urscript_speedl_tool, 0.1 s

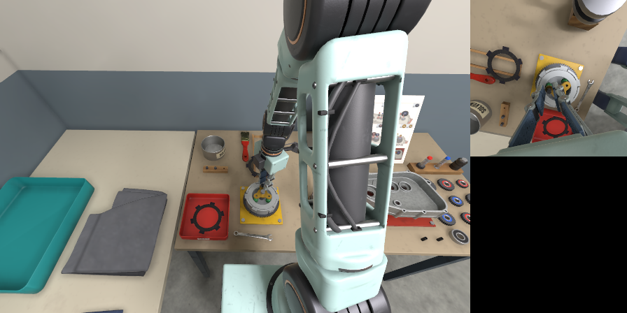R 107 628 396, 0 100 0, 48 0 -88, 20. Base. Camera 753, 0 77 63, 100 0 0

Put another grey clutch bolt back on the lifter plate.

speedl(in_tool([-0.002, -0.006, -0.050, 0.00, 0.00, -0.08]), a=5)
rq_move(218)
set_base([0.000, 0.000, 0.00])
